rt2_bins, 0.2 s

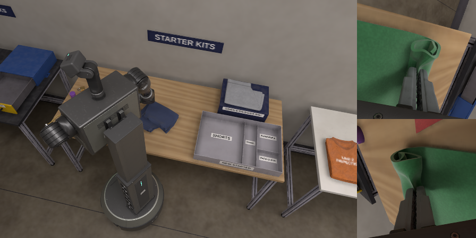R 512 -137 32, 63 39 -67, -58 -34 -74, 3. L 425 9 31, 63 39 -67, 57 35 74, 4. Base. Camera -761 376 1681, 36 -46 -81, -74 -67 5

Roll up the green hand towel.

0 121 124 125 128 128 128 255 122 124 125 128 128 128 252 128 128 128
